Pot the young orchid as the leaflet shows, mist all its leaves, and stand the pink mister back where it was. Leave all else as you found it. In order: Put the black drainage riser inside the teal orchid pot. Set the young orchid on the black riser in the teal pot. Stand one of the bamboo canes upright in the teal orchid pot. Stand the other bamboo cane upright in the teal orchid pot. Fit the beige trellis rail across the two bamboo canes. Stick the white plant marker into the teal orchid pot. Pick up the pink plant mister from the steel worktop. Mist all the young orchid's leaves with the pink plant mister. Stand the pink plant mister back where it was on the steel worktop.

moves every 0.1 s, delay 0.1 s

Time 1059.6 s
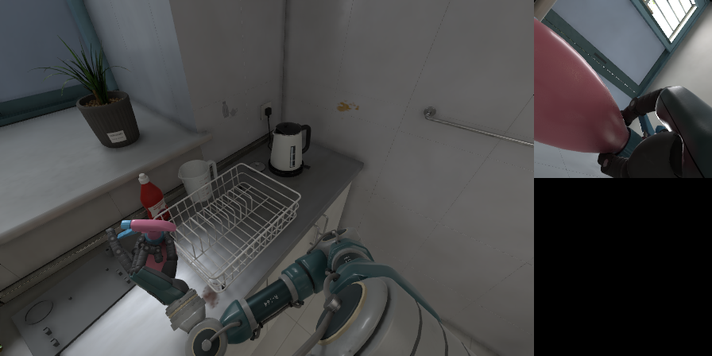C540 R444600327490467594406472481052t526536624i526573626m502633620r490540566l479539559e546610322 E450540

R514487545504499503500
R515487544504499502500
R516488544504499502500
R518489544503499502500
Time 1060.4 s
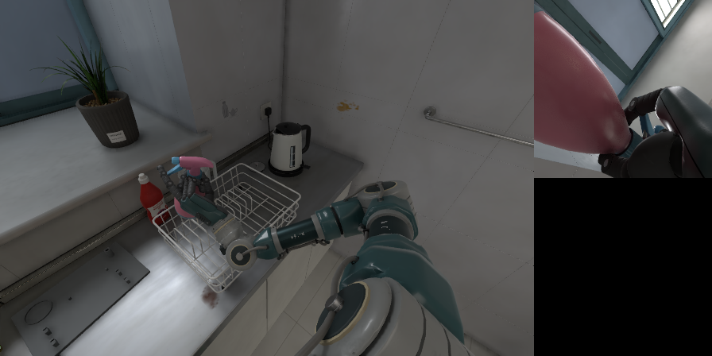C540 R456592364489459591408469475051t526536624i526572626m502633621r490540566l479539559e561587328 E450540

hold
R500498498
hold
hold
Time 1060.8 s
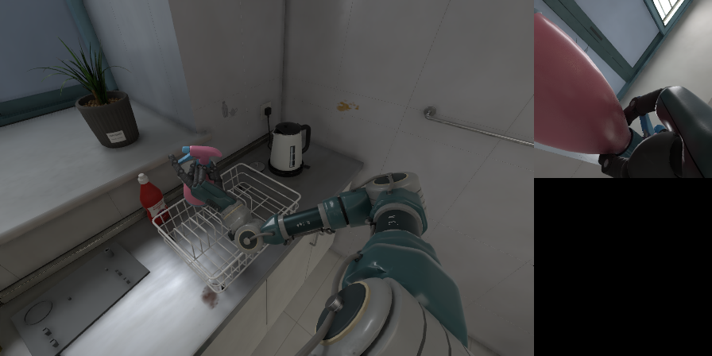C540 R459591370488459590408470474051t525536624i526572626m502633621r490540566l479539559e564583328 E450540

R510496517501500501500
R519494535
R524493544501499501500
R524493543
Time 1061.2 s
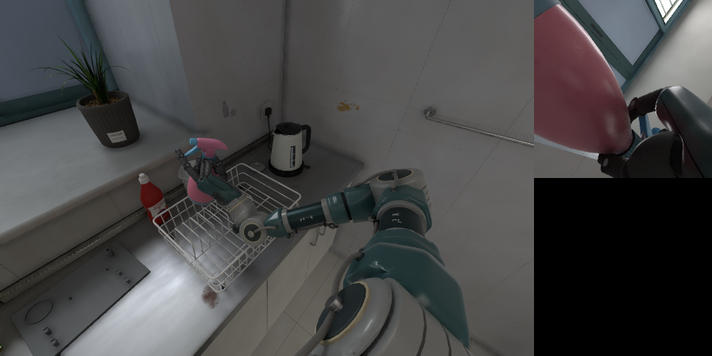C540 R463590378489458590408470474051t526536624i526572626m502633621r490540566l479539559e566580329 E450540

R525493541500499500500i497483496
R526496539t502519493
R527498539499500499500
R528499539498500498500
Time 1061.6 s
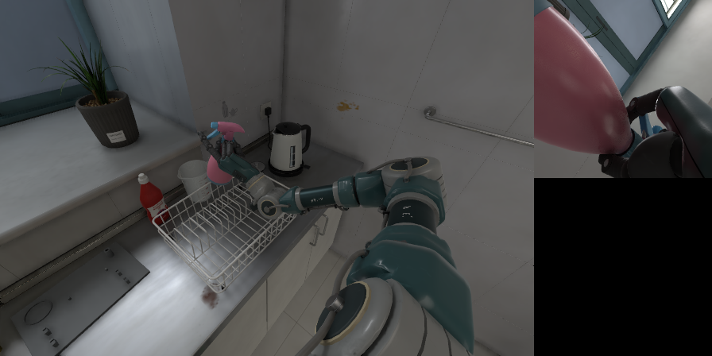C540 R474588396487458590409470473051t525536624i526572626m502633621r490540566l479539559e569574328 E450540

R530499538498500498500
R531502537498499498500
R532505535497499498500
R532507533495500497500
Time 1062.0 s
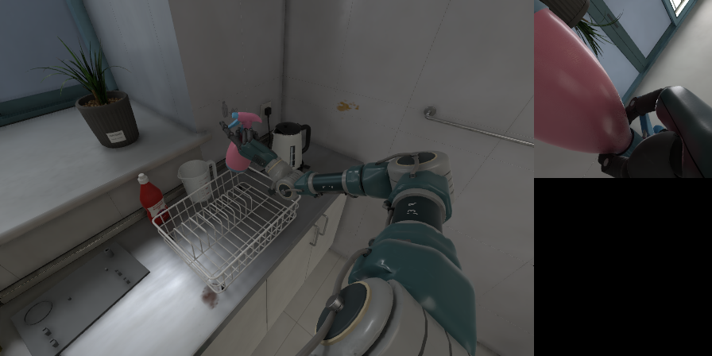C540 R487589414485461591408472473051t526537624i526572626m502633621r490540566l479539559e570570328 E450540

R533509531495500496500
R534512529494500496500
R535518525493500495500
R535521522492501494500
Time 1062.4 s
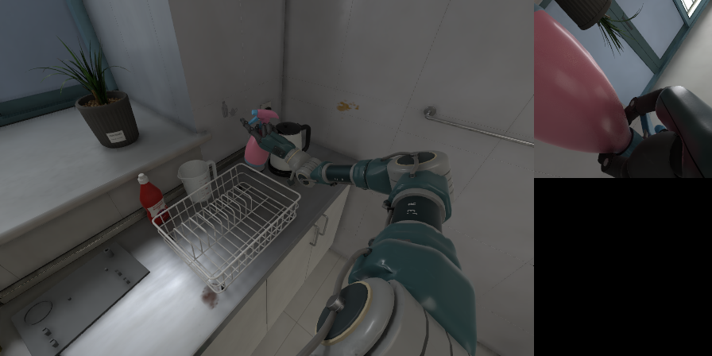C540 R501594428482469593407476474051t526537624i526572626m502633621r490540566l479539559e570571328 E450540

R534524517491501493500
R532528512490501492500
R529532506490501491500
R526536501489501491500
